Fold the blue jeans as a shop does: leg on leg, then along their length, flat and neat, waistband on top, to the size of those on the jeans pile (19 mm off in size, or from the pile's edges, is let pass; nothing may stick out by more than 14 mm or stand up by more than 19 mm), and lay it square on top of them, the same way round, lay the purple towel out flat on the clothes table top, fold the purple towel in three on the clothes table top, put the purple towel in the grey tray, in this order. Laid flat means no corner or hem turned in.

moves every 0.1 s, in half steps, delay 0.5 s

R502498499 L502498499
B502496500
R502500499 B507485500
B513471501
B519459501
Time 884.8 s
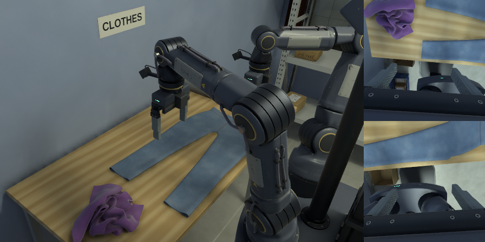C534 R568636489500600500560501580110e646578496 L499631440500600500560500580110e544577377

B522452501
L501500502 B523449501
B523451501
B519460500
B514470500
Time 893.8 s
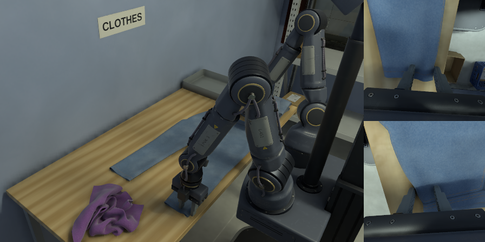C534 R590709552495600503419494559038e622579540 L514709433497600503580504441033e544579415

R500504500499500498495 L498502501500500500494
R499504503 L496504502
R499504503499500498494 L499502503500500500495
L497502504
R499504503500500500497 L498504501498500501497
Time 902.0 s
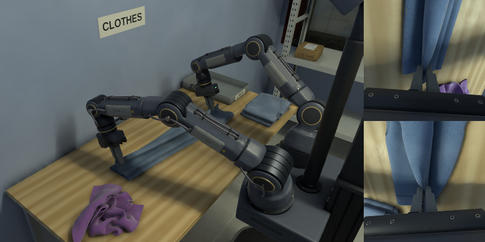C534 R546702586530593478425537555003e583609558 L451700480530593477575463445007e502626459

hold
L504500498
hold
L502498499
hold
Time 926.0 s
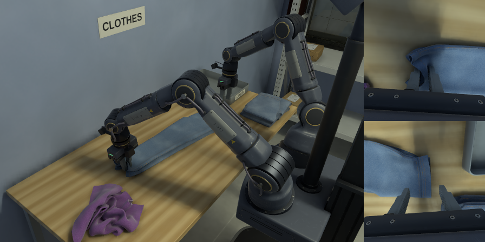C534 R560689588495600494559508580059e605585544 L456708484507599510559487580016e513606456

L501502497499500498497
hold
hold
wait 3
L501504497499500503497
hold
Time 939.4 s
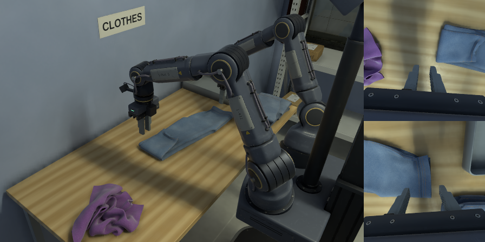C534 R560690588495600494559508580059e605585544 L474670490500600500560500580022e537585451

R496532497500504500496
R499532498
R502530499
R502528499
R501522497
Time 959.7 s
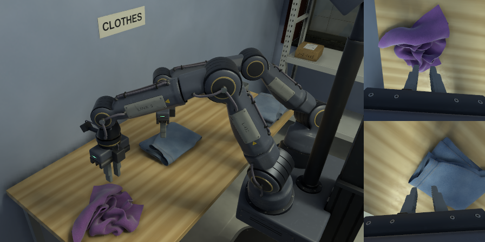C534 R490679500500600500493500600028e567606506 L456669428500600500560500580022e531585429

R493518504500466500500
R492518502500466500500
R492518502501468502500
R495518503500470500500
R496520502500470500500
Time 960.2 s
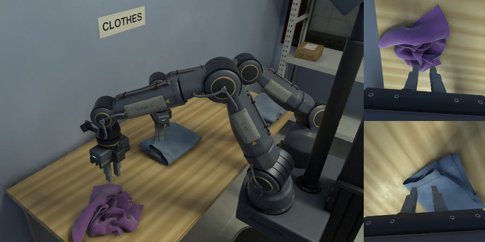C534 R486684501500600500460500592028e563611508 L456670428500600500560500580022e531585429

R496520502500472500500
R498522501500474500500
R501522502498478501500
R503524501498486501500
R503524501
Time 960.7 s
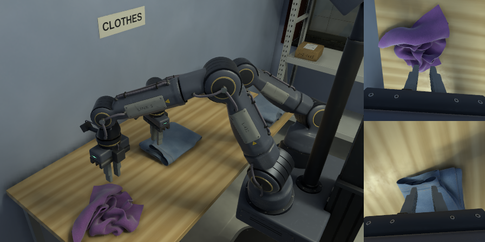C534 R483690502500600500435500576028e560616510 L456669428500600500559500580022e531585429

R503526501
R503526501
R503526501
R503520501
R503512501
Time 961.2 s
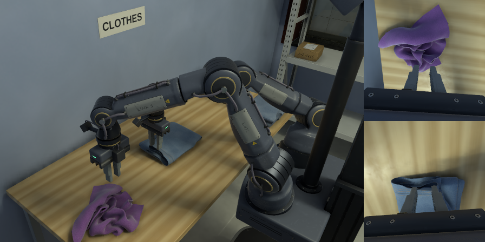C534 R482696502500600500422500562028e559619511 L456669428500600500560500580022e531585429

hold
hold
hold
hold
R503502501
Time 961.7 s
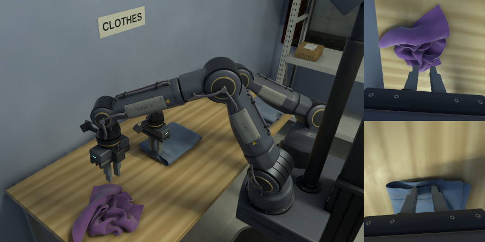C534 R482703502500600500422500562028e557622511 L456669428500600500559500580022e531585429

R503508501
R503512501
R504512500501500502503
R504512500500500500503
R503514501500500500503
R503516501500500500503
R504516500
R504518500
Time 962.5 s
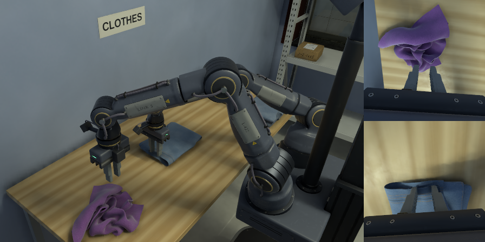C534 R482704502500600500422500562028e557623511 L456669428500600500560500580022e531585429

R504518500
R504520500
hold
hold
hold
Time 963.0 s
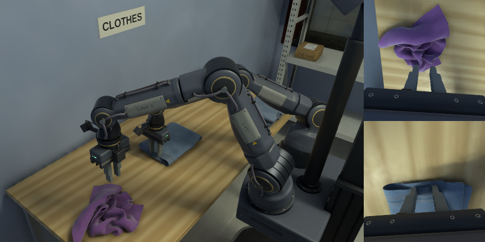C534 R482705502499600501422499562030e557623511 L456669428500600500559500580022e531585429

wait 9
R504514500
R504508500
R504502500499500498500
R504496500
R504490500499500498497
R503484501
R503482501
R503478501
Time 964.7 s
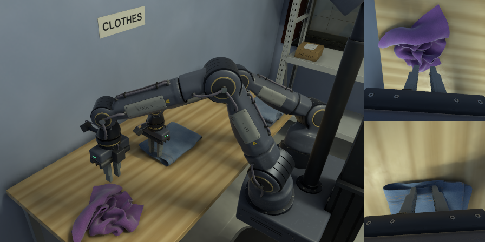C534 R482705502499600501422499562030e557623511 L456670428500600500559500580022e530585429

R504478498
R502476499499500498503
R503478501
R504480503500496500511
R504478503498484501500
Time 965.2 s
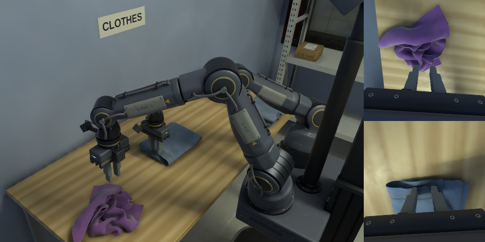C534 R482701502500600500422500562027e557622511 L456669428500600500560500580022e531585429

R505476504498474501517
R505478509500468500500
R508478512500464500508
R508478516500464500500
R511478517500464500508
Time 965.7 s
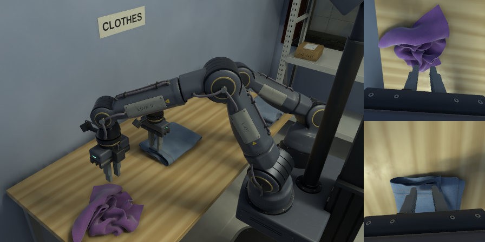C534 R482696502501600500420501560037e558621511 L456669428500600500560500580022e531585429

R512482519500464500500
R513484520498464501508
R511490517498464501500
R511492517500462500504
R509496518500464500500
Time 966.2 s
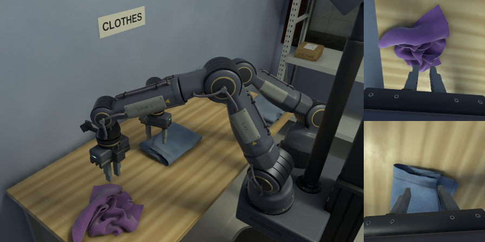C534 R483690505501600500406501533062e560618514 L456669428500600500560500580022e531585429

R508498516500466500504
R509498513500466500500
R509498513500466500504
R510498515498468501500
R510500515498468501504
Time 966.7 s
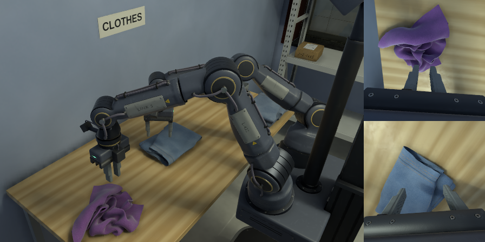C534 R486687510501600500400501499075e562614518 L456669428500600500560500580022e531585429

R509500513500470500500
R507498514500470500503
R509498513500472500500
R509498513500472500503
R508498512500474500500
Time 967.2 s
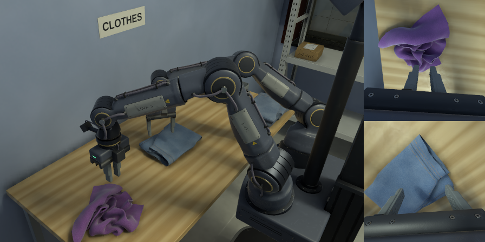C534 R487687514501600500405501468087e563613522 L456669428500600500560500580022e531585429

R506498512500474500503
R508498512498476501500
R507498510498478501500
R507498510500480500500
R506498508500482500504
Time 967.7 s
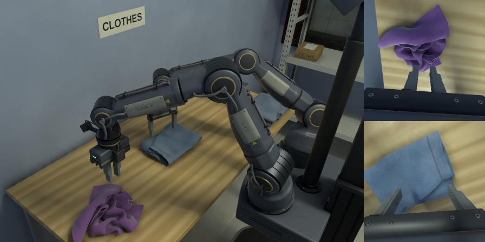C534 R489687517501600500417501444093e565612526 L456669428500600500560500580022e531585429

R506498508500484500500
R505498509500486500500
R505500504500490500500
hold
hold
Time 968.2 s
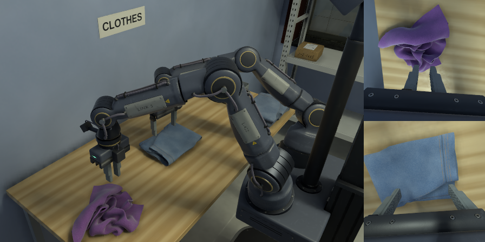C534 R490687520501600500431501428100e566611529 L456669428500600500560500580022e531585429

hold
hold
R503498501
hold
R504498500
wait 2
R503498501
R503500501
R503512501
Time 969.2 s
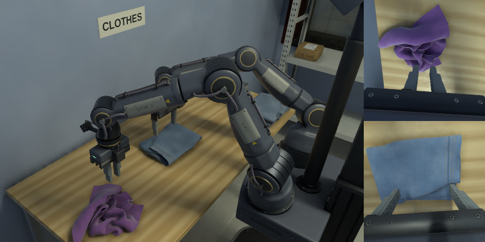C534 R490687521501600500438501422100e566611530 L456669428500600500560500580022e531585429

R502524499
R502536499
R502542499
R502544499
R502542499499500503500
R502538499
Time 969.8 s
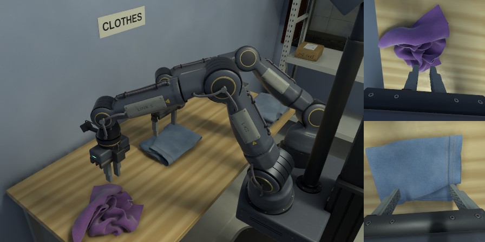C534 R491689521501600500438501422100e566611530 L456669428500600500559500580022e531585429

R502530499
R504516498
R504504498
R502500499
hold
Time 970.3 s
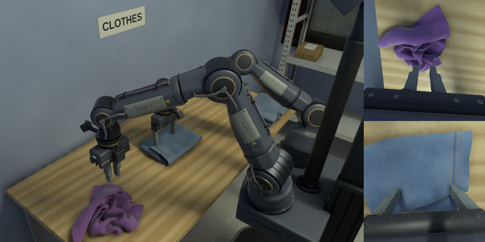C534 R490700521500600499438500422100e564615531 L456669428500600500560500580022e531585429

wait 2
R503504501
R503506501
R504506500
R504506498
R502506499
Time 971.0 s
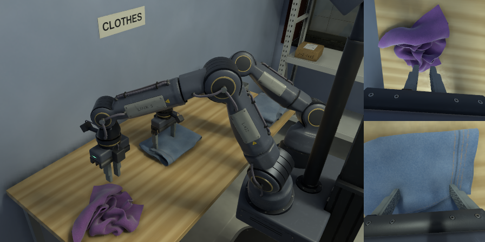C534 R490703521500600500438500422100e563617531 L456669428500600500560500580022e531585429

R503506501
R504508500
hold
hold
hold
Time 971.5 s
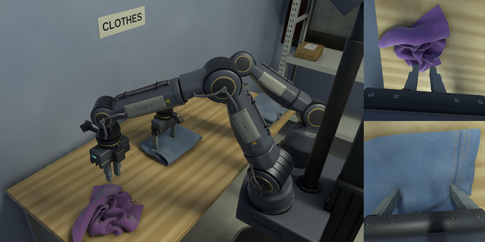C534 R490705521500600499438500422100e563617531 L456669428500600500560500580022e531585429

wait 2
R503506501502502499500
R504508503502506499500
R506508504502510499500
R507508505502516499500
R506510508502522499500
R508508512502526499500
R511508512501530497500
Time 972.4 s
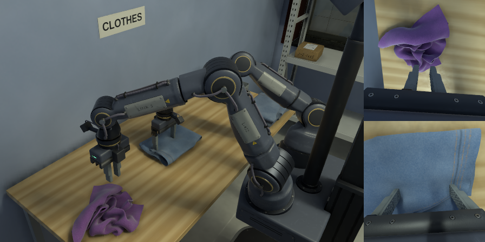C534 R490705521500600500437499422100e563617531 L456669428500600500560500580022e531585429

R512510514501534497500
R513510516502534499500
R515510517504536498500
R516508519503538496500
R517510516501538497500
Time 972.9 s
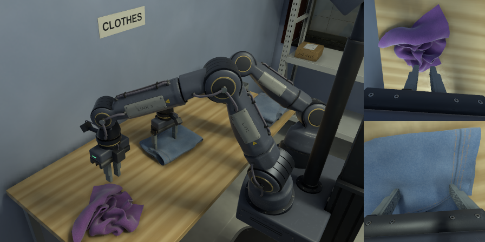C534 R491705522499600500427499432100e563617531 L456669428500600500559500580022e531585429

R518510518502538499500
R518510518503536496500
R519510515503536496500
R519510515501534497500
R519510515501532497500
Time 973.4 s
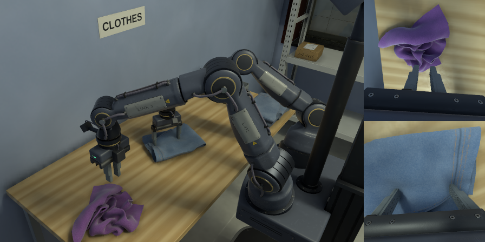C534 R493705525499600500410499457100e564615531 L456669428500600500559500580022e531585429

R519510515501530497500
R517510511501526497500
R514510511501520497500
R513510507501514497500
hold
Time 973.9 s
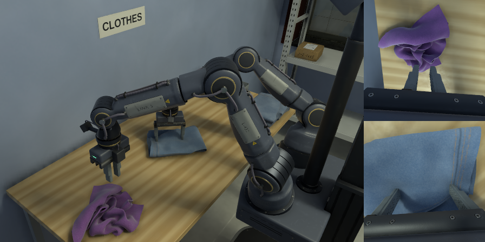C534 R495705528499600500401499487100e566612532 L456669428500600500559500580022e531585429

R509510504
hold
hold
R509510504502504495500
R514510509502508495500
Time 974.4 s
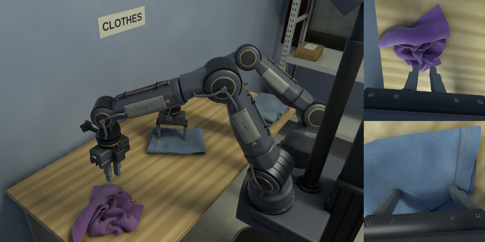C534 R498705530499600500400499507100e568610532 L456669428500600500559500580022e531585429

R516510510502514495500
R517512511500518496500
R519510511500522496500
R520510512500526496500
R523510513502530495500
R525510514503534496500
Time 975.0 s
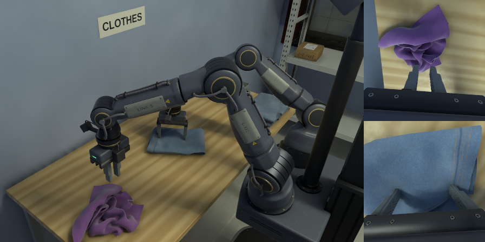C534 R498705531500600500401500510100e568610532 L456669428500600500559500580022e531585429

R527510513501536497500
R527510513500538496500
R527510513500538496500
R528510510500536496500
R528510510500536496500
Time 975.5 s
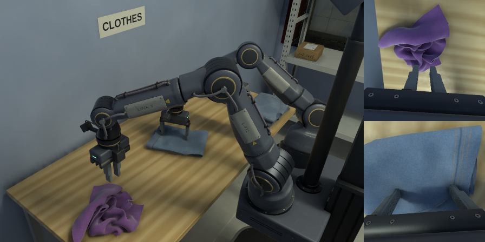C534 R501705533500600500405500532100e569608532 L456669428500600500559500580022e531585429

R528510510500538496500
R530510509501538497500
R530510509501538497500
R530510507500538496500
R529508508500538496500
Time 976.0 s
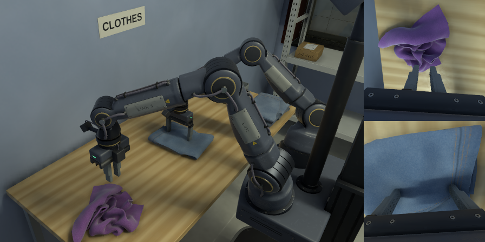C534 R506705536500600500420500560100e572604531 L456669428500600500560500580022e531585429

R530508507498536496500
R530510507498536496500
R530510505501536497500
R529508503501536497500
R530508502498538496500
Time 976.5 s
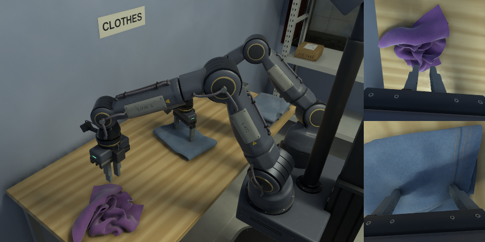C534 R511705538500600501444499583100e574601529 L456669428500600500560500580022e531585429

R530510502498538496500
R528508501499538498500
R530508501499536498500
R530510501501536497500
R527508500501536497500
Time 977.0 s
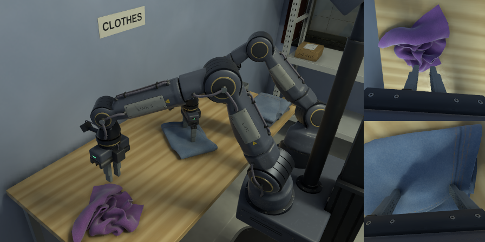C534 R517705539500600501474499596100e576598527 L456669428500600500559500580022e531585429

R529508499499538498500
R529510499499538498500
R529508499499538498500
R528508497499538498500
R526508498499534498500
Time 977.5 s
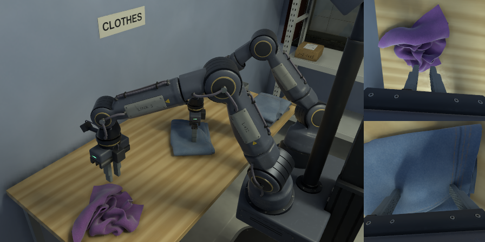C534 R523706539501600501506499600100e579595524 L456669428500600500560500580022e531585429

R523508497499532498500
R520508499501528497500
R519510497501524497500
R516510496499518498500
R514508497499516498500
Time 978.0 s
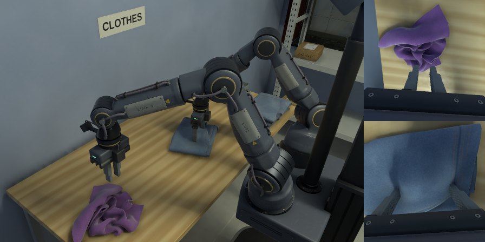C534 R528706539501600501538499592100e581592521 L456669428500600500559500580022e531585429

R512508498499512498500
R511510499499508498500
hold
R509508500
hold
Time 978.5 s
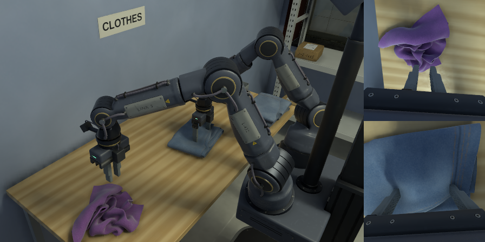C534 R531706538501600501556499583100e582591518 L456669428500600500559500580022e531585429

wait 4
R507502501 L512500514500500500503
R507494501 L521504527502500499506
R507488501 L527506535
R504480500500502500500 L530508541504500498510
R504476500 L533508546504500498500
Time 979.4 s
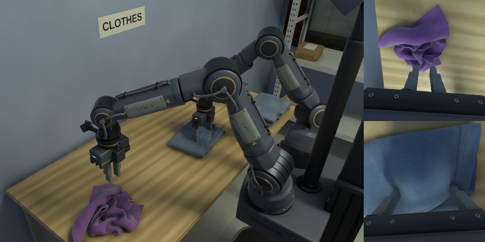C534 R532706538501600501559499580100e582591517 L456669428500600500560500580022e531585429

R503474501 L536510551504500495504
R500474500498500501500 L540512556504500495500
R500472500498500501497 L541512558505500497504e514494513
R503474501497500504500 L543512561505500497500
R505474502496500505489 L544512563504500495505
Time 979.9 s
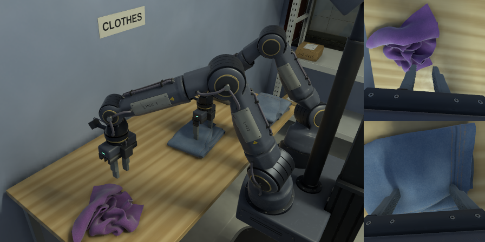C534 R532702538502600501560499580100e584590517 L462671437501600502559497580032e533583429

R509476509494500505500 L545514565504500495500
R515476517494500505493 L547514566505500497504
R522478525492500506500 L547514566505500497500
R528478533492500506494 L547512566504502495505
R531480538492500506500 L544512563504500495500
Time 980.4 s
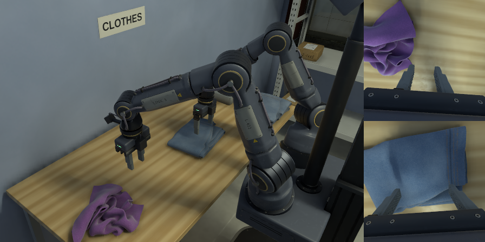C534 R532695538500600499560501580090e588587518 L472675452505600506559492580044e537581432

R533480542492500506494 L541512558507500496503
R536482544492500506500 L537512555
R539486545493500504496 L536510551505500497503
R536488544493502504500 L535510550504500495500
R533488542496502505496 L531508543503500496503
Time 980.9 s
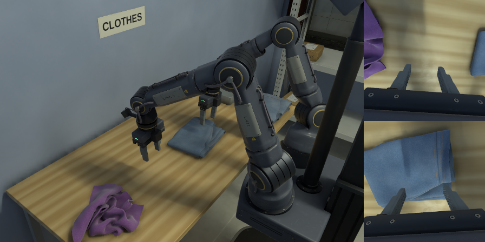C534 R537689544495600492560509580076e596583524 L483679470508599510559487579054e539580435

R530490536496500505500 L528508537504500498500
R526492529 L523506531
R516496519498500501500 L513502516502500499500
L505500504
hold
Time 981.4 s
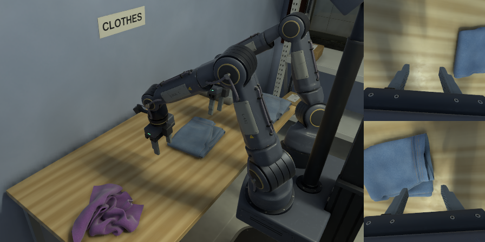C534 R546686556490598485560518578062e606581533 L492682484511598514559482579063e540581439

hold
hold
hold
L501498497
R501498497
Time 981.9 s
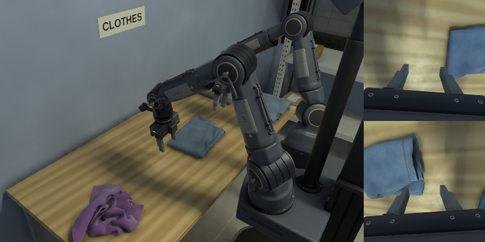C534 R550684562488598483559521578062e610581537 L496684490512598516558480579063e540581442

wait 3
R494500496 L510500511
R487500493498498501497 L519500524500498500497e509498518
R485502492498496501500 L525502532
R484504490499496503500 L527506535499498503500
R481506489497496504500 L530508536499496503500
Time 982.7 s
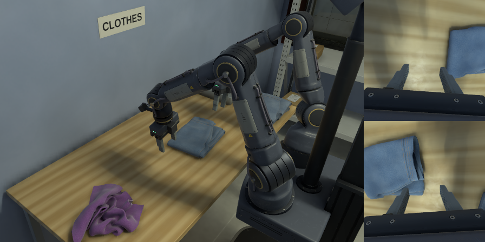C534 R550684562488598483559520578062e610581537 L496684489512598516559480579063e540581442

R478506489497496504497 L531510538500496500497
R481510489 L531512538500496500500
R483514489498496501500 L528514537498496501500
R486514489496496502500 L530518536
R487516493497496504496 L525520532500496500497
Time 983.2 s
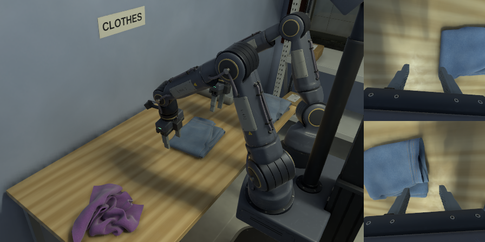C534 R546685560488598482557522579059e607581537 L501685497511598516557481580060e542581446

R492518493499496503500 L523522527500496500500
R495518494499496503500 L515522521499496503500
R497522495e483510502 L514524518
R501524497e480510501 L512524514
R501524497500500500500 L510526511
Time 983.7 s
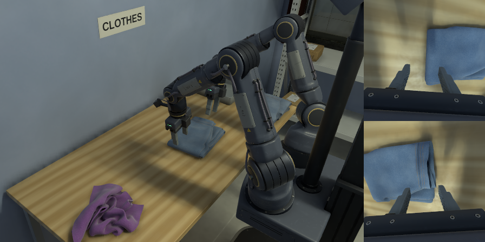C534 R541689557487597479554525580052e603584538 L508689507510598515555482582054e544582453

R501524497 L507526510
R501524497 L505524506
R501520497 L504518503
L502510499
R502502499 L502502499
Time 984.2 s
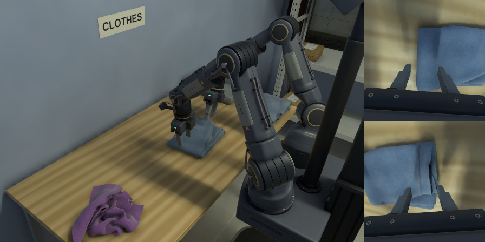C534 R540695556486597478552526581052e599586539 L512696512509599514553483583054e544584460

hold
hold
hold
R503502501 L500504500
R503508501 L500508500
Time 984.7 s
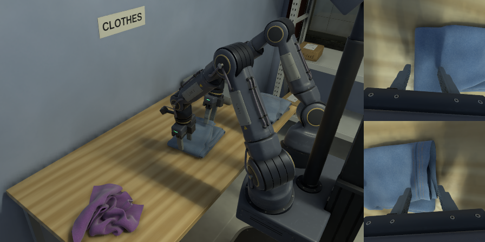C534 R540700556486597478552526581052e596588541 L513701514509599515553483583054e543587463

R503512501 L502512499
R503514501 L502514499
R502514499 L503516501502500499500
R501516497 L503516501
R501514497 L502512499
R500510500 L502510499
R500504500
